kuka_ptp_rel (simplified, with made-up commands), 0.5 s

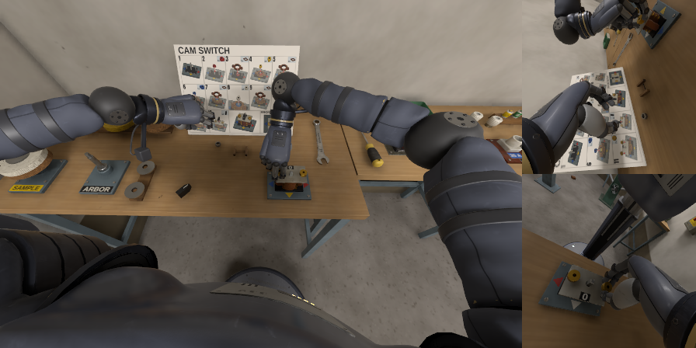R joints 86 2 -94 69 121 -100 -113, 435 39 945, 0 0 -100, -100 -3 0, 13, tips 15 32 124, 24 60 125, 6 60 125, -10 43 56, -22 41 51. L joints 102 88 -109 126 79 -28 -33, 498 300 1012, 57 10 -82, -40 90 -16, 29, tips 15 -24 125, 24 -68 125, 7 -69 125, -10 -40 66, -21 -39 59. Torso joints 695. Head 14 56. Camera 119 18 1394, 54 13 -83, 24 -97 0

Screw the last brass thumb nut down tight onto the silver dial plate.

R: PTP_REL {A1 0.97, A2 18.00, A3 -1.39, A4 22.48, A5 -4.06, A6 36.73, A7 52.22}
R: GRIP(0.2)
L: PTP_REL {A1 0.06, A2 0.10, A3 0.06, A4 -0.04, A5 0.35, A6 -0.06, A7 -0.33}
L: GRIP(29.3)
